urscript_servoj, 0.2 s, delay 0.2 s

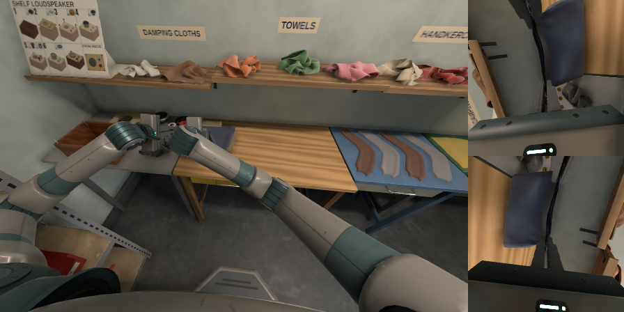R joints 49 -14 -62 94 -12 -100 -33, 668 199 988, 83 5 -55, 55 4 84, 6. L joints 32 58 -32 127 29 -69 -42, 666 350 990, 83 -5 -55, -55 4 -84, 6. Torso joints 709. Base. Camera 134 11 1433, 67 6 -74, 10 -100 0
servoj([0.8635, -0.2438, -1.0749, 1.6361, -0.2052, -1.7370, -0.5744]) # right
rq_move(243) # right
servoj([0.5621, 1.0099, -0.5592, 2.2220, 0.5070, -1.2115, -0.7347]) # left
rq_move(242) # left
set_torso([0.709])
set_base([0.000, 0.000, 0.0000])

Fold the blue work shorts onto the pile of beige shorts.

servoj([0.8859, -0.2473, -1.0483, 1.5941, -0.1787, -1.7121, -0.5889]) # right
rq_move(240) # right
servoj([0.6116, 0.9841, -0.5729, 2.1714, 0.5390, -1.2198, -0.7679]) # left
rq_move(240) # left
set_base([0.000, 0.000, 0.0001])
